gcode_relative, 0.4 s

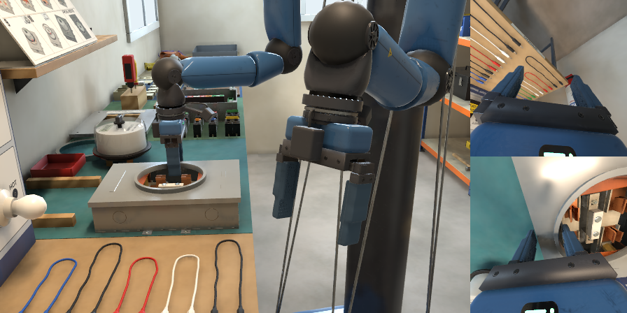R 364 -265 70, 0 0 -100, 64 77 0, 52. L 525 305 202, 24 5 -97, -1 100 5, 94. Base. Camera 918 635 475, -60 -72 -35, -76 64 -3

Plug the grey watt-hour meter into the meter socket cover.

T1 G91 G1 X0.1 Y0.1 Z5.2 A0.0 B0.0 C0.0 S51.9
